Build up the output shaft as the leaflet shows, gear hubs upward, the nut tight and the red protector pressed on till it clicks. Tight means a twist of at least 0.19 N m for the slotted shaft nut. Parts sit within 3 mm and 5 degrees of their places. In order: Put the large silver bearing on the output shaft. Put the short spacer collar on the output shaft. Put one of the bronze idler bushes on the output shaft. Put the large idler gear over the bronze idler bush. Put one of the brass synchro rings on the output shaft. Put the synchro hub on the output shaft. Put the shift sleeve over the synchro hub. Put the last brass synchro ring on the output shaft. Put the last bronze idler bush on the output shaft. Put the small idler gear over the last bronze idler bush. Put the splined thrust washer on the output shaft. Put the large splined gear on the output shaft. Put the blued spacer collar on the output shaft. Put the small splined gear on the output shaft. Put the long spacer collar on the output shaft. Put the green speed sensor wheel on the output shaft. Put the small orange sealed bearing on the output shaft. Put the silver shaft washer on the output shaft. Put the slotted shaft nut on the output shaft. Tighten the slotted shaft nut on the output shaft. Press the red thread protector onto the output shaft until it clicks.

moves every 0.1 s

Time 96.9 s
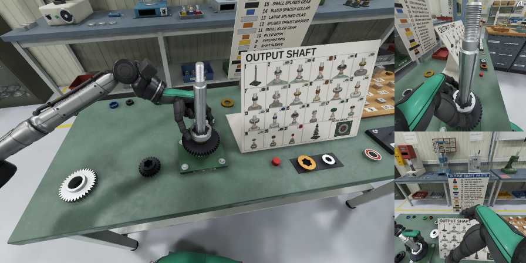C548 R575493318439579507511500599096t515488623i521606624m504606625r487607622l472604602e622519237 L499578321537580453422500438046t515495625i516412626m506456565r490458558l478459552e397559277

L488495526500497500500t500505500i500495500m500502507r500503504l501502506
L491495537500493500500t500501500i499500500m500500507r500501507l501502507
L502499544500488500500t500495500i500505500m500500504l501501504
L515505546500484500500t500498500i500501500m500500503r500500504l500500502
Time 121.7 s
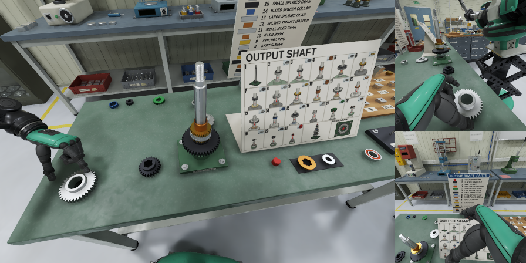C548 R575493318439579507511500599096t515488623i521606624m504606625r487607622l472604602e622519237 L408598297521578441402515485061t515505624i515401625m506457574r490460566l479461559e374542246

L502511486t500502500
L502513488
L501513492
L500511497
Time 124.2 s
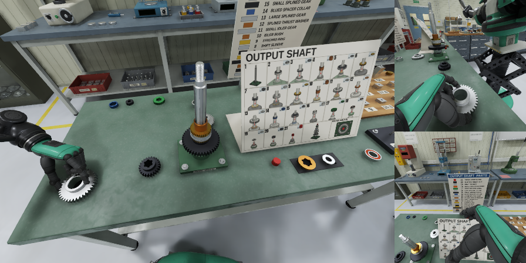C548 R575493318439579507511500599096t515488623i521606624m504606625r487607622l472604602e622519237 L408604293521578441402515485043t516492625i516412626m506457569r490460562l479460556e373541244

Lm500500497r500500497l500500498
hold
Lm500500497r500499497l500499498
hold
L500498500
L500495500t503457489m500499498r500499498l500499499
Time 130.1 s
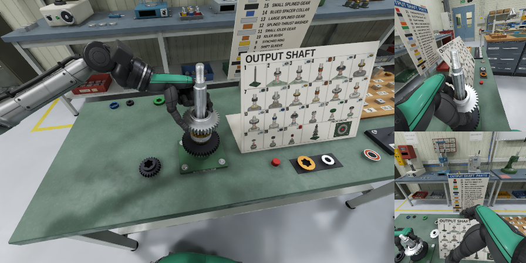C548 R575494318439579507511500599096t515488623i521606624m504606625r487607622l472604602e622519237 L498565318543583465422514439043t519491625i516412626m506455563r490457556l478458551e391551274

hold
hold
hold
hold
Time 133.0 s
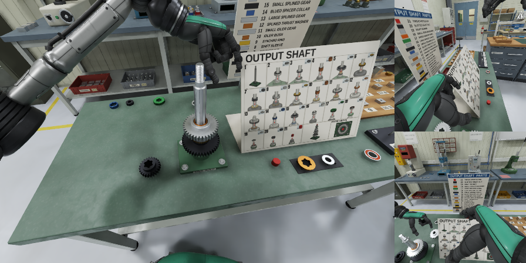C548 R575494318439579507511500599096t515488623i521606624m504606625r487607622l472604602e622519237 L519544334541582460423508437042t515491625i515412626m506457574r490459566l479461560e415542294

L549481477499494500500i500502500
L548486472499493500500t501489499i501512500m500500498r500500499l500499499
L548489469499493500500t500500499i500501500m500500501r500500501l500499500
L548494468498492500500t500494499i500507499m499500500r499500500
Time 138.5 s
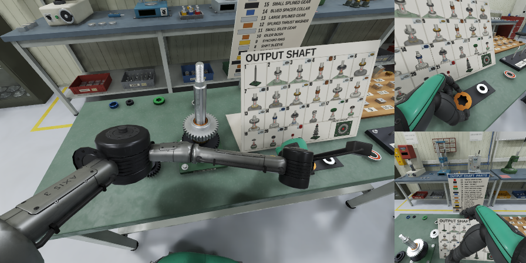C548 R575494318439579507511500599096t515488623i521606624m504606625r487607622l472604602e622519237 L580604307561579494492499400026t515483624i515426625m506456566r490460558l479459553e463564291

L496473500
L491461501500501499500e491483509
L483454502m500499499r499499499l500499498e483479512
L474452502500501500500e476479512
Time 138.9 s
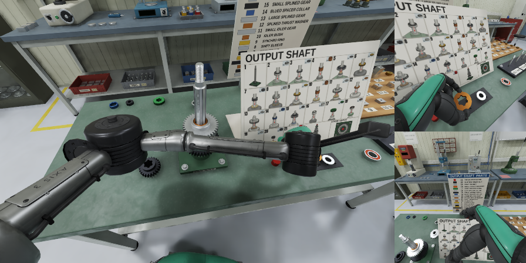C548 R575494318439579507511500599096t515488623i521606624m504606625r487607622l472604602e622519237 L576590307562578494491499400027t515483624i515426625m506456564r490459557l478459552e459558294

L468453502500502501500e472481511
L467452503t501481496m500499499r500498499e470480509
L467452503500502500500e471480508
L467452503e471480506
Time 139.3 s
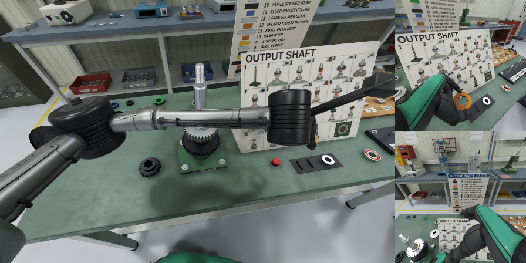C548 R575494318439579507511500599096t515488623i521606624m504606625r487607622l472604602e622519237 L564571308561579493489499401027t515483624i515426625m506455563r490457556l478458551e447550298

L466453503500502500500e471481504
L466452503e472480502
L464454504500502500500e471481500
L463454505500502500500e471482498
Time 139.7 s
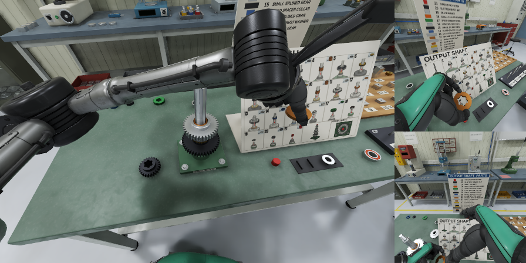C548 R575494318439579507511500599096t515488623i521606624m504606625r487607622l472604602e622519237 L550552309561579492487500401027t515483624i515426625m506455562r490457556l478458550e436542299

L462456506500502501500e470483497
L461458506500503501500e470484495
L458461508500503500500e468486492
L456463510500503500500
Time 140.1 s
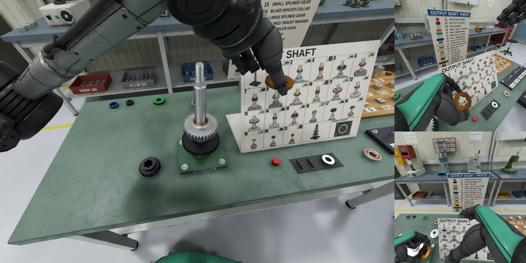C548 R575494318439579507511500599096t515488623i521606624m504606625r487607622l472604602e622519237 L534535312561579490484500401027t515483624i515426625m506455562r490457556l478458550e423536297

L453467512500503500500
L451474514499504500500
L449481516499505500500
L447488518500506500500
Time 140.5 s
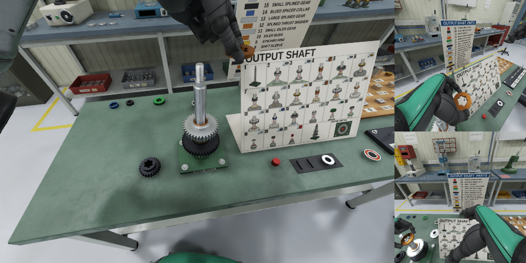C548 R575494318439579507511500599096t515488623i521606624m504606625r487607622l472604602e622519237 L514524318560579487479499402027t515483624i515426625m506455562r490457556l478458550e409536291

L447496516500508500500
L450505513500510501500
L459511508500510501500
L473513504500508500500
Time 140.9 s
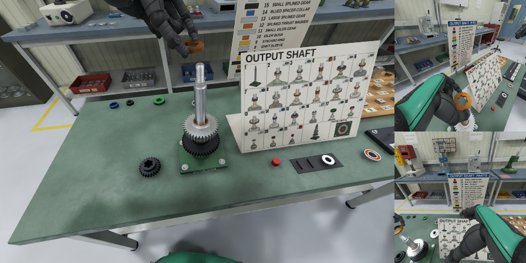C548 R575494318439579507511500599096t515488623i521606624m504606625r487607622l472604602e622519237 L495525323558579480467500405027t515483624i515426625m506455562r490457556l478458550e396540282

L486511501500505500500
hold
L499501499
hold
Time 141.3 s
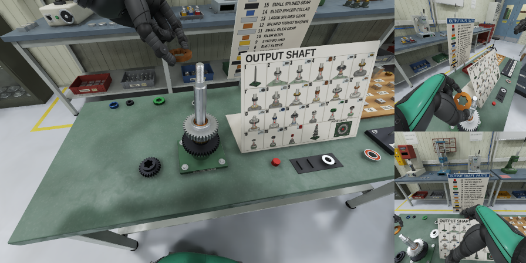C548 R575494318439579507511500599096t515488623i521606624m504606625r487607622l472604602e622519237 L491528323557579477463500407027t515483624i515426625m506455562r490457556l478458550e393542279

hold
hold
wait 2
L509499497
L518500494e508496508
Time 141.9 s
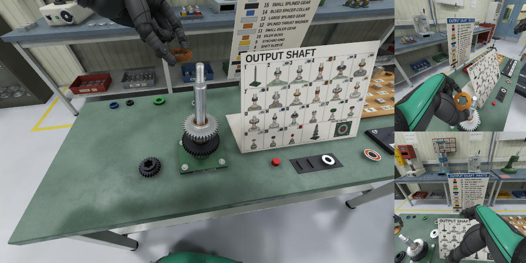C548 R575494318439579507511500599096t515488623i521606624m504606625r487607622l472604602e622519237 L492528323557579477463500407027t514483624i515426625m506455562r490457556l478458550e394542279

L524506492499501501500
L523514493
L515525495
L505531498
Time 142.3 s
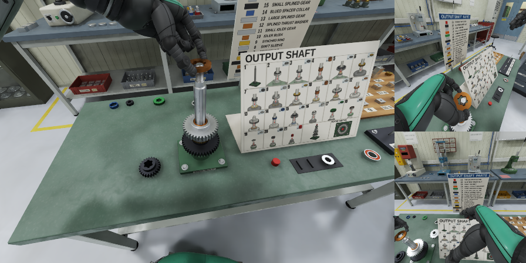C548 R575494318439579507511500599096t515488623i521606624m504606625r487607622l472604602e622519237 L500534320556579476462498407027t515483624i515426625m506455562r490457556l478458550e397543282

L499526499
L499517499
L500512500
L500513500
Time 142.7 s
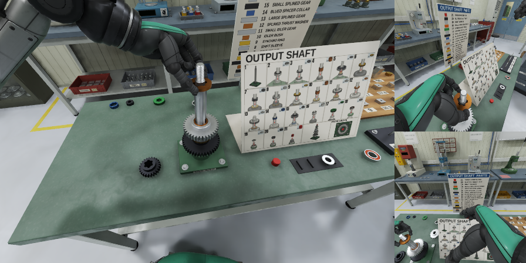C548 R575494318439579507511500599096t515488623i521606624m504606625r487607622l472604602e622519237 L500542320556579476463499407027t514483624i515426625m506455562r490457556l478458550e395547279

L500519500
L499527500
L499538500
L500544500
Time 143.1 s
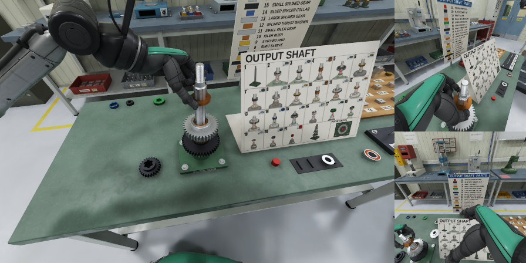C548 R575494318439579507511500599096t515488623i521606624m504606625r487607622l472604602e622519237 L500553320556579476463499407027t515483624i515426625m506455562r490457556l478458550e392551276

L500540499e492509488
L500530499
L500519500
L500512500
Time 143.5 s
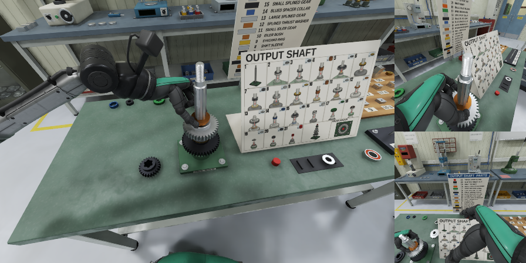C548 R575493318439579507511500599096t515488623i521606624m504606625r487607622l472604602e622519237 L500566320557579476463499407027t515483624i515426625m506455562r490457556l478458550e390554272

L499506500
hold
hold
Lt500485498i502515497
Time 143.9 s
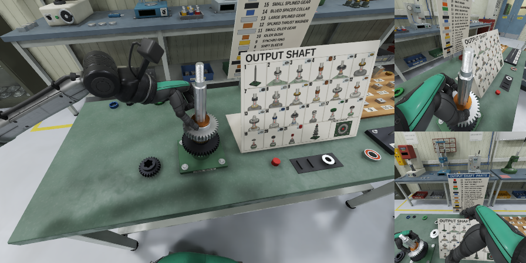C548 R575494318439579507511500599096t515488623i521606624m504606625r487607622l472604602e622519237 L500568320557579476463499407027t515483624i515426625m506455562r490457556l478458550e390554271

L500500500t500495499i501505499
Lt500501500i500499500
L500499499t500501500i499499500
Lt500501500i499498500
L499498500t500502500i500498500
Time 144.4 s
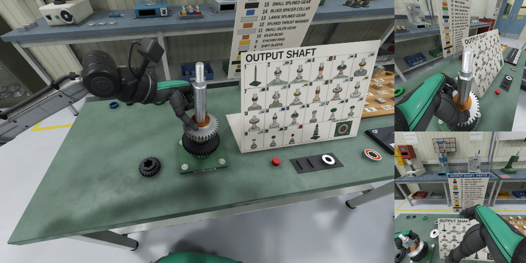C548 R575494318439579507511500599096t515488623i521606624m504606625r487607622l472604602e622519237 L500567320557579476463499407031t514485624i515423625m506455562r490457556l478458550e390554271

L492497503t500505500i500494500m500501502r500501501l500501501
L483496508t500503500i500496500m500501504r500501502
L473498516501504500500t500506500i500493500m500502507r500503504l501502505
L470501525503509499500t500502500i500498500m500501507r500502506l501502504
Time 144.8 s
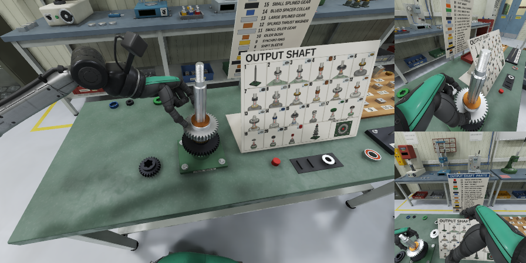C548 R575493318439579507511500599096t515488623i521606624m504606625r487607622l472604602e622519237 L492567324556579475460500409039t514491624i515417625m506457568r490459559l478460554e387553269

L476513533504513498500t500506500i500493500m500500506r500501504l500500504
L487524538505514497500t501502500i500497500m500500504r500500502l500500504
L498534541506512496500t500506500i500494500m500500503r500500502l501500504
L505536543506509496500t500504500i500496500r500500502l501501503
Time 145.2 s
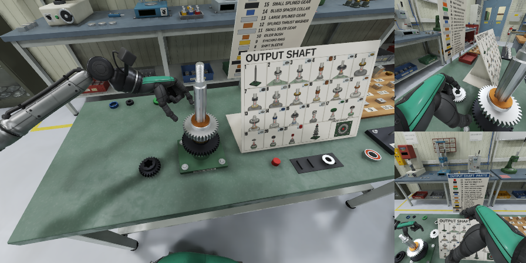C548 R575494318439579507511500599096t515488623i521606624m504606625r487607622l472604602e622519237 L488577340555579471444508417046t515496624i515411626m506457574r490460563l479461559e391558271

L514533543505509496500t500503500r500500502
L521529542505511497500r500500502
L524529536505512497500r500500502
L522531527504511498500
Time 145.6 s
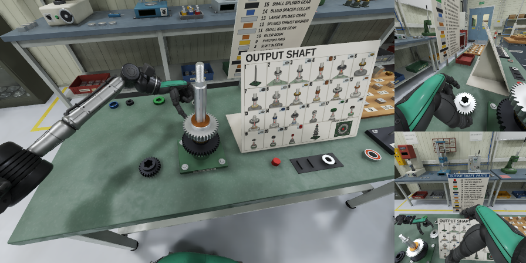C548 R575494318439579507511500599096t515488623i521606624m504606625r487607622l472604602e622519237 L496590355553578466432515428049t515497624i515409626m506457574r490460566l479461560e408566282

L514528515503506499500
L506522506502502499500
L500512501
hold
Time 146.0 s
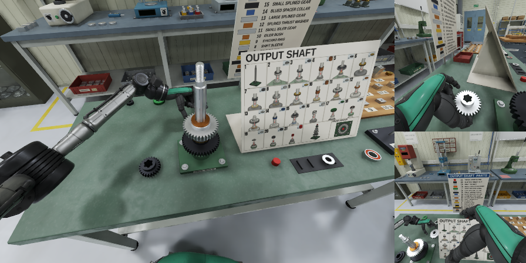C548 R575493318439579507511500599096t515488623i521606624m504606625r487607622l472604602e622519237 L498597358553577466430518431049t515497624i515409626m506457574r490460566l479461560e416569284

hold
hold
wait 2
L504502496t500503500i500497500e498498500
L508506492
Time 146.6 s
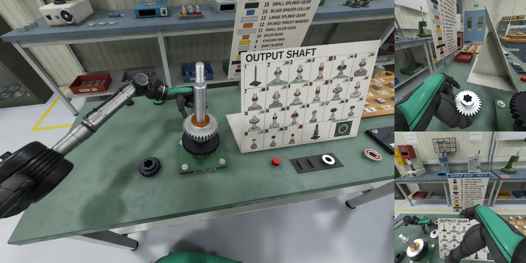C548 R575494318439579507511500599096t515488623i521606624m504606625r487607622l472604602e622519237 L499598357553578466430518431050t515498624i515408626m506457574r490460566l479461560e416569284

L510510490
L510514491
L506513495
L503511497
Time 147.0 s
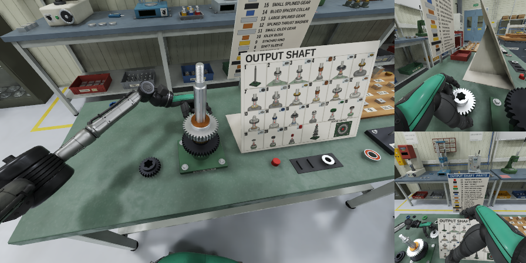C548 R575494318439579507511500599096t515488623i521606624m504606625r487607622l472604602e622519237 L502603354553578466430518431053t515500624i515406626m506457574r490460566l479461560e416571283

L500506499
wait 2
Lt499498500i500502500
Lt499495500i500504500
L500502500500500500500
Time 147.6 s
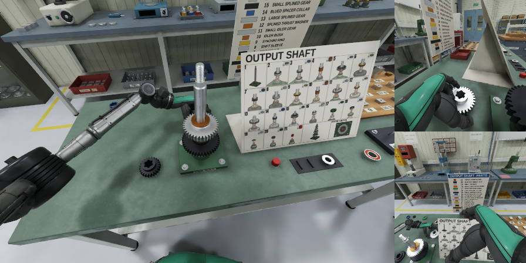C548 R575494318439579507511500599096t515488623i521606624m504606625r487607622l472604602e622519237 L502604354553578466430517431050t516498624i515409626m506457574r490460566l479461560e416572283

Li500504500
Lt498495500i500504500
Lt498495500i500504500
Lt498495500i500504500
Lt498495500i500504500
Li500504500
Lt499496500i500499500
